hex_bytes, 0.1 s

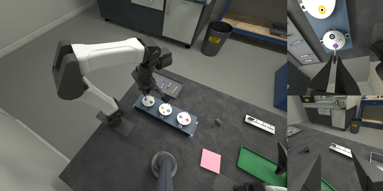R 542 505 125, -5 27 96, 99 -14 9, 75. L 11 521 361, -14 97 21, -86 -1 -52, 14. Camera 633, 0 83 56, 100 0 0

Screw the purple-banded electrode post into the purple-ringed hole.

8008008008008008000007F78008037C37F171FDE7
